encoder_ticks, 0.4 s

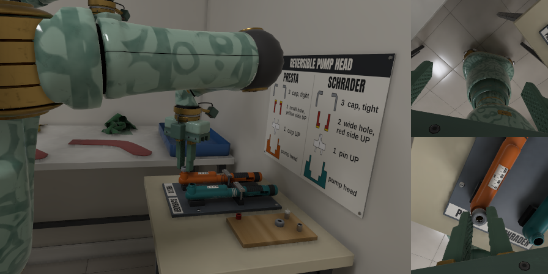R joints 105 23 -103 93 -115 93 -144, 513 -82 74, 0 0 -100, 10 -99 0, 19. L joints 137 40 -98 105 163 -122 107, 439 174 320, 0 0 -100, 0 -100 0, 110. Torso joints 263. Base. Camera -16 -592 330, 74 63 -24, 66 -75 6
3246,2310,874,3109,745,3111,406,19,3611,2503,935,3239,3902,663,3266,110,263,0,0,2048

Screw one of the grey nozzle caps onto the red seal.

3249,2308,875,3110,746,3113,407,11,3611,2503,935,3239,3902,663,3266,110,263,0,0,2048
